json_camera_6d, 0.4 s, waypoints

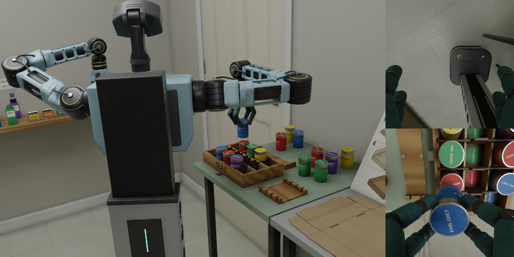R 207 -27 1575, 7 95 30, -89 20 -42, 26, tips 19 -22 130, 19 21 130, -19 21 130, -19 -22 130. L -364 -114 1558, 6 95 31, 100 -5 -6, 112, tips 19 66 131, 19 -66 131, -19 -66 131, -19 66 131. Base. Camera 649, -7 -95 -31
{"right": {"position": [0.207, -0.027, 1.575], "rotation": [0.458, 0.238, -0.856, -0.886, 0.199, -0.419], "gripper": 0.026, "thumb": [0.019, -0.022, 0.130], "index": [0.019, 0.021, 0.130], "middle": [-0.019, 0.021, 0.130], "ring": [-0.019, -0.022, 0.130]}, "left": {"position": [-0.364, -0.114, 1.558], "rotation": [0.042, -0.314, 0.949, 0.997, -0.049, -0.060], "gripper": 0.112, "thumb": [0.019, 0.066, 0.131], "index": [0.019, -0.066, 0.131], "middle": [-0.019, -0.066, 0.131], "ring": [-0.019, 0.066, 0.131]}, "base": [0.000, 0.000, 0.000]}

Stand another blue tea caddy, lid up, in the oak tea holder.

{"right": {"position": [0.086, 0.023, 1.573], "rotation": [0.459, 0.237, -0.856, -0.886, 0.189, -0.422], "gripper": 0.011, "thumb": [0.018, -0.013, 0.128], "index": [0.019, 0.007, 0.125], "middle": [-0.019, 0.007, 0.125], "ring": [-0.019, -0.007, 0.125]}, "left": {"position": [-0.364, -0.114, 1.558], "rotation": [0.042, -0.313, 0.949, 0.997, -0.049, -0.060], "gripper": 0.112, "thumb": [0.019, 0.066, 0.131], "index": [0.019, -0.066, 0.131], "middle": [-0.019, -0.066, 0.131], "ring": [-0.019, 0.066, 0.131]}, "base": [0.000, 0.000, 0.000]}
